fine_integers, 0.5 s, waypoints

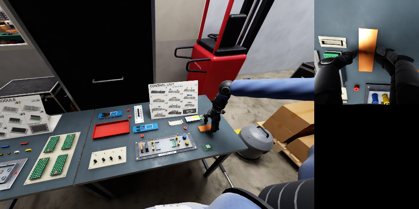R 591 -526 35, 0 0 -100, -100 1 0, 53, tips 0 -38 177, 15 37 178, -15 37 178. Base. Head -12 43. Camera 136 -26 783, 72 -14 -68, -20 -98 -1
59123,-52640,3484,22102,-22311,-22,5301,0,-3850,17678,1517,3724,17847,-1517,3678,17795,0,0,0,-2015,7494

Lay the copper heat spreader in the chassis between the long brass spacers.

59139,-52647,3555,22110,-22325,-9,3553,0,-2940,17678,1517,2686,17844,-1517,2823,17792,0,3,1,-2035,7497
